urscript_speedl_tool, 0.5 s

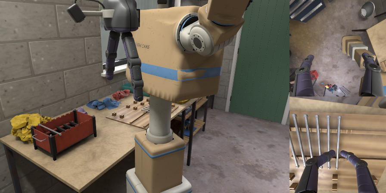R 67 598 1453, 1 100 0, -50 0 -86, 12, tips 0 -15 146, 0 14 146. L -44 112 395, 0 100 0, -46 0 89, 126, tips 0 75 146, 0 -74 147. Base. Camera 672, 0 34 94, 100 -1 0

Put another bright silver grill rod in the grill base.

speedl(in_tool([-0.004, 0.001, 0.076, 0.00, -0.02, 0.00]), a=5) # right
rq_move(230) # right
set_thumb([0.000, 0.000, 0.000]) # right
set_index([0.000, 0.000, 0.000]) # right
speedl(in_tool([0.000, 0.000, 0.000, 0.00, 0.00, 0.00]), a=5) # left
rq_move(0) # left
set_thumb([0.000, 0.000, 0.000]) # left
set_index([0.000, 0.000, 0.000]) # left
set_base([0.000, 0.000, 0.000])
